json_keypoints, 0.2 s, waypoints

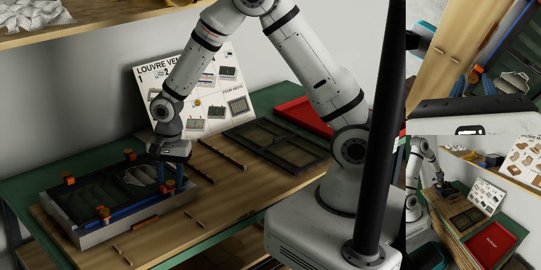R 462 231 102, 0 0 -100, 82 58 0, 40. Camera -490 947 886, 66 -58 -48, -66 -75 -1
{"arm": {"points": [461.5, 230.9, 221.8, 437.2, 213.8, 101.7, 486.2, 248.5, 101.9]}}

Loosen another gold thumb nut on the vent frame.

{"arm": {"points": [461.8, 230.5, 233.0, 435.0, 217.8, 113.0, 489.1, 243.6, 113.1]}}
